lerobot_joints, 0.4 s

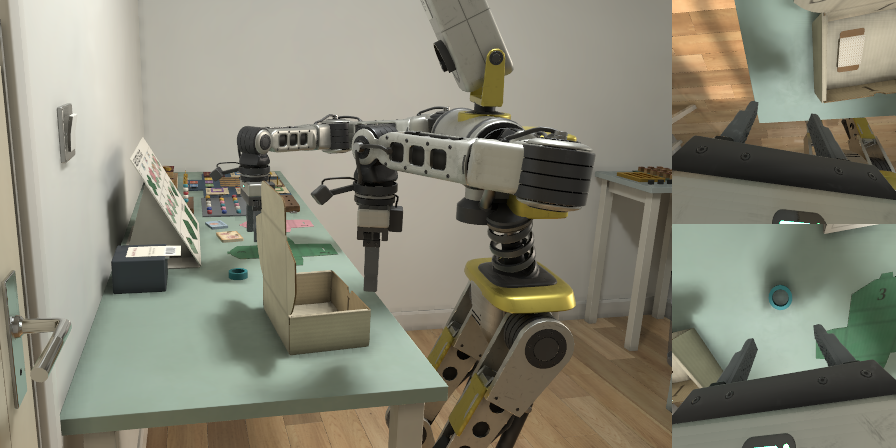R joints 82 37 -82 88 83 -93 37, 498 -182 108, 0 0 -100, 21 -98 0, 80. L joints 122 80 -116 135 98 -90 44, 299 290 162, 0 0 -100, -17 -98 0, 70. Torso joints 404. Base. Camera 455 1271 497, -10 -96 -25, -100 9 3
{"right_j1.pos": 82.0, "right_j2.pos": 37.4, "right_j3.pos": -82.2, "right_j4.pos": 87.6, "right_j5.pos": 83.4, "right_j6.pos": -92.7, "right_j7.pos": 37.5, "right_grip.pos": 73, "left_j1.pos": 121.6, "left_j2.pos": 79.9, "left_j3.pos": -115.7, "left_j4.pos": 135.3, "left_j5.pos": 97.6, "left_j6.pos": -90.1, "left_j7.pos": 44.2, "left_grip.pos": 64, "t1.pos": 404.1, "forward.pos": 0.0, "left.pos": 0.0, "turn_left.pos": 0.0}

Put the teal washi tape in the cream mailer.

{"right_j1.pos": 78.5, "right_j2.pos": 32.5, "right_j3.pos": -83.5, "right_j4.pos": 77.7, "right_j5.pos": 80.3, "right_j6.pos": -88.2, "right_j7.pos": 32.7, "right_grip.pos": 55, "left_j1.pos": 121.7, "left_j2.pos": 80.0, "left_j3.pos": -115.6, "left_j4.pos": 135.3, "left_j5.pos": 97.6, "left_j6.pos": -90.1, "left_j7.pos": 44.2, "left_grip.pos": 64, "t1.pos": 404.1, "forward.pos": -0.1, "left.pos": 0.0, "turn_left.pos": 0.0}
